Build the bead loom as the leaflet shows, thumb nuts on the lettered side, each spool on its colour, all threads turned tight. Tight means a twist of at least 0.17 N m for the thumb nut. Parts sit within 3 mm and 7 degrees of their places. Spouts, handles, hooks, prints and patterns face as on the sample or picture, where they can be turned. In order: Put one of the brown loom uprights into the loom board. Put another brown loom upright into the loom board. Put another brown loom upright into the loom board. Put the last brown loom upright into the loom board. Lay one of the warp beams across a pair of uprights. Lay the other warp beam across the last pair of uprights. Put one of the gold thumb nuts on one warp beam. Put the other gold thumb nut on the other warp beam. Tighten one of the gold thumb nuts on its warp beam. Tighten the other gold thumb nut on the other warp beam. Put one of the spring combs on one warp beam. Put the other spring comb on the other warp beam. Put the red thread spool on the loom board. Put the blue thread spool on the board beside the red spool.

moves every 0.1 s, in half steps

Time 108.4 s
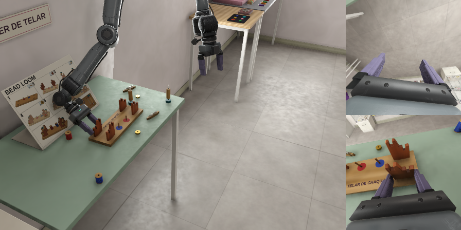C535 R412726545573561471463500407056e423633605 L546663579514596476580503560094e540633678

R500500500
hold
hold
hold
hold
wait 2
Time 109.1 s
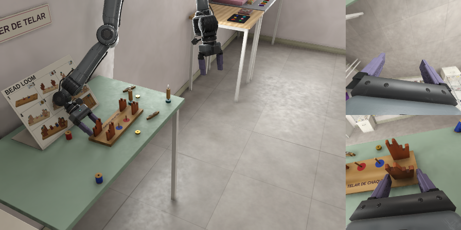C535 R412726545573561471463500407068e423633605 L546663579514596476580503560094e540633678

R500480500
R498458499500500500482
R496438494499498504500
R485426488497492509500
R468426476492482523500
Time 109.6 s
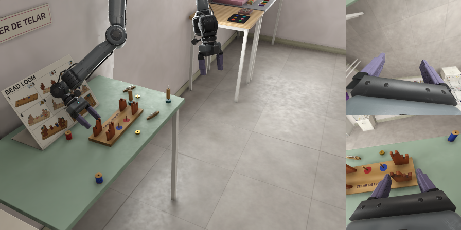C535 R410714544572564472465497406068e433633605 L546663579515596476580503560094e541633678

R450432466489474532500
R443436463487470538500
R441438463487470538500
R442438461487470538500
R440438458487470538500
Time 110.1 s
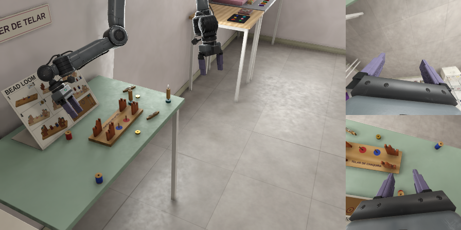C535 R395696534552583480496479402050e431634606 L546663579514596476580503560094e540633678

R442438459487470538500
R442436461487470538500
R446436460487470538500
R448440461488468536500
R452442462489468537500
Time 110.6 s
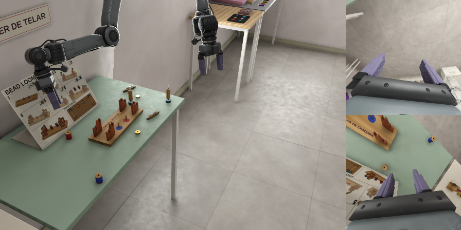C535 R380678523525595481534473410050e421632605 L546663579514596476580503560094e540633678

R456442463491468537500
R466444465492468535500
R469446466492466535500
R475448468494464536500
R481452470496464535500
